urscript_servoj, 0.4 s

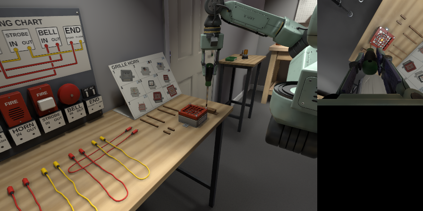R joints 78 113 -59 104 -58 111 -96, 598 -130 243, 0 0 -100, 71 70 0, 31. Torso joints 615. Base. Camera 131 483 449, 73 -52 -44, -60 -80 -6
servoj([1.3622, 1.9710, -1.0293, 1.8155, -1.0137, 1.9445, -1.6726])
rq_move(189)
set_torso([0.615])
set_base([0.000, 0.000, 0.0000])

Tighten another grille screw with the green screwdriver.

servoj([1.3619, 1.9607, -1.0379, 1.8260, -1.0243, 1.9360, -1.6700])
rq_move(209)
